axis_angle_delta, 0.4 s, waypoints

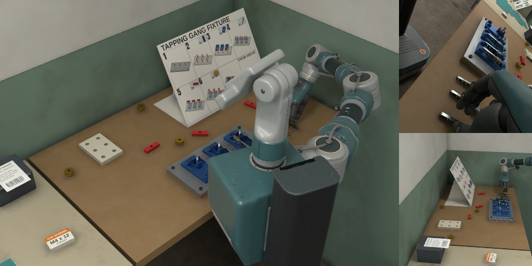R 534 -396 41, 0 5 -100, -34 94 5, 16, tips 15 31 125, 23 63 126, 6 63 126, -10 41 66, -21 39 60. Base. Camera -713 475 1159, 72 -30 -62, -38 -92 0

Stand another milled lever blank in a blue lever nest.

position: 0.1 0.1 -1.0; rotation: -0.32 0.26 -0.91 0.3; gripper: 1.5; thumb: 0.0 0.1 0.0; index: 0.0 -0.2 0.0; middle: 0.0 -0.1 0.0; ring: 0.0 0.0 -0.1; little: 0.0 0.0 0.0
base: 0.0 0.0 0.0
